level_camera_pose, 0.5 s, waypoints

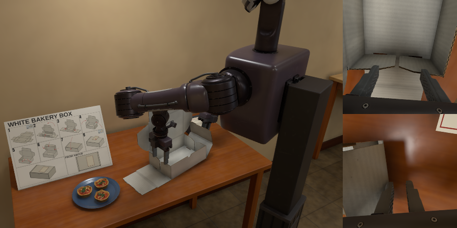R 190 782 1350, -20 96 -19, 71 28 65, 20. L -35 789 1129, 0 100 0, 68 0 -74, 69. Base. Camera 876, 1 44 90, 100 -2 0
R547696587480596481571528565020 L491697532500600500568500426069 B500500500

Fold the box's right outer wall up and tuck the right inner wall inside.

R540695581460583462561555557045 L492700532501600500568500427070 B500500499
